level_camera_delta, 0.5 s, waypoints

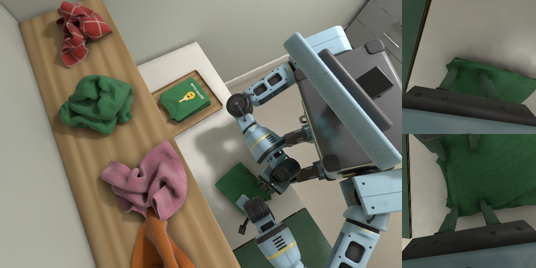R 284 1017 121, -17 97 -19, -74 1 67, 51. L 200 1018 35, 5 100 6, -74 -1 67, 51. Base. Camera 1044, 0 94 35, 100 0 0

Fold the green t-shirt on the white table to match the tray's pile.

R500505499 L501506501 B500500500
